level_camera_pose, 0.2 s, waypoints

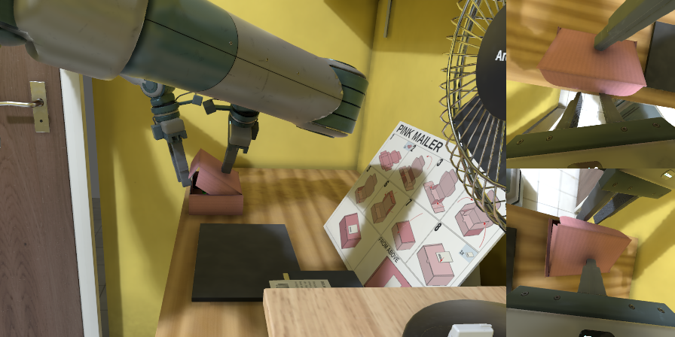R -54 318 1024, -22 87 45, -5 -47 88, 0. L -166 353 1015, 23 97 3, 39 -7 -92, 41. Base. Camera 416, 1 30 96, 100 -5 0
R486580506478587545495453588000 L459588504523597503539493408041 B500500500

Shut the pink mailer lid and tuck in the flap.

R486581506478587544494454588000 L460587504519598502533495406041
